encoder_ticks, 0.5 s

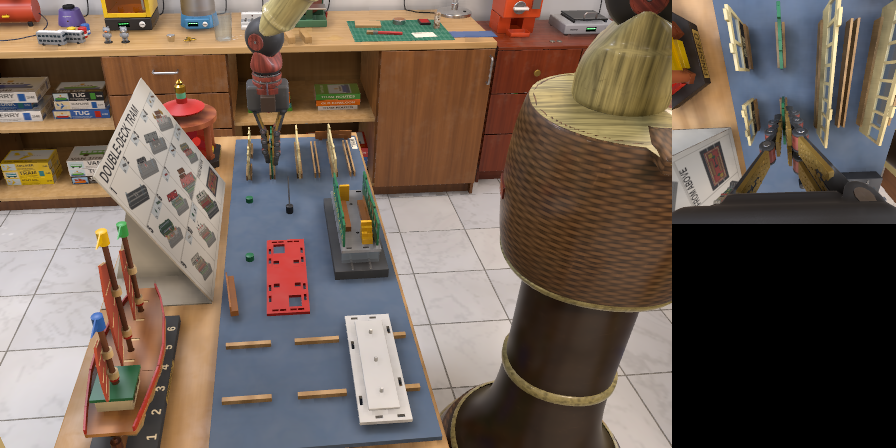R joints 13 51 30 59 -1 39 -118, 717 -162 59, 0 -1 -100, -96 -26 0, 3. Torso joints 418. Base. Camera 362 1057 711, 13 -82 -56, -99 -17 1
2198,2633,2385,2722,2042,2496,705,3,418,0,0,2048

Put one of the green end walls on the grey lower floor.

2199,2588,2382,2748,2043,2517,703,0,418,0,0,2048
